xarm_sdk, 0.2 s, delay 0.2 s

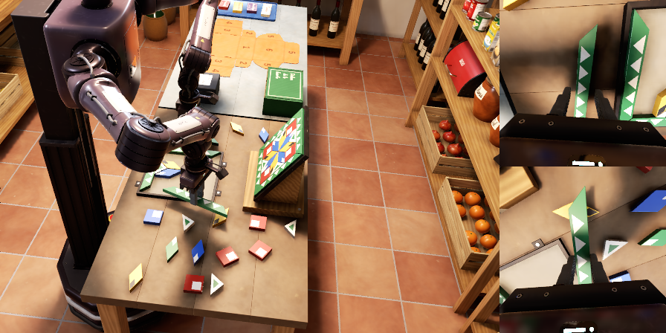R 334 -225 62, 0 0 -100, -43 -90 0, 26. L 278 128 44, 0 0 -100, -22 -98 0, 42. Base. Camera 421 -1185 1073, 5 74 -67, 100 0 7
right.set_servo_cartesian([334.1, -225.5, 61.6, 180.0, -0.3, -25.4])
right.set_gripper_position(202)
left.set_servo_cartesian([277.9, 127.6, 43.5, -179.9, 0.0, -12.7])
left.set_gripper_position(325)
base.move(0.0, 0.0, 0.0)

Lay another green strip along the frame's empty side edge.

right.set_servo_cartesian([266.9, -166.8, 51.2, 179.9, -0.4, -6.3])
right.set_gripper_position(151)
left.set_servo_cartesian([278.1, 128.2, 43.9, -179.9, 0.0, -12.6])
